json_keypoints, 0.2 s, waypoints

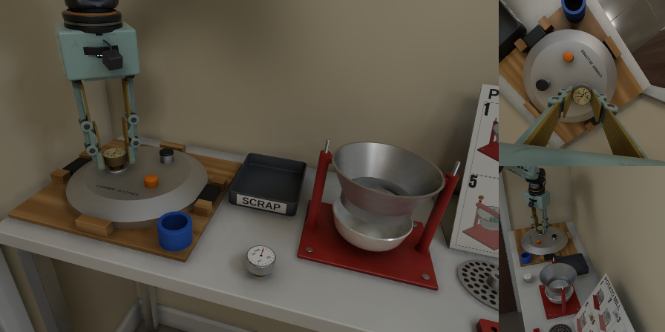R 830 -543 73, 0 0 -100, 71 71 0, 45. Camera 421 -17 425, 21 -84 -51, -96 -27 6
{"arm": {"points": [830.6, -542.5, 192.6, 807.5, -565.5, 72.6, 853.2, -519.7, 72.5]}}

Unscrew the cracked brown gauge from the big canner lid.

{"arm": {"points": [830.2, -542.6, 195.3, 810.4, -562.3, 75.4, 849.6, -523.0, 75.3]}}
